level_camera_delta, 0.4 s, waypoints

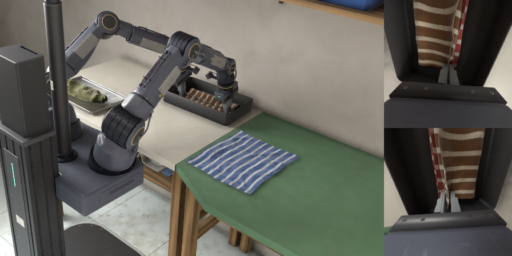R 211 884 1771, 16 97 20, 56 -26 79, 11. L 16 884 1909, 16 97 20, -56 26 -79, 3. Base. Camera 919, 3 49 87, 100 -7 0

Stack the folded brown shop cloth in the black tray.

R500500500500500500505 L500499500500500500513
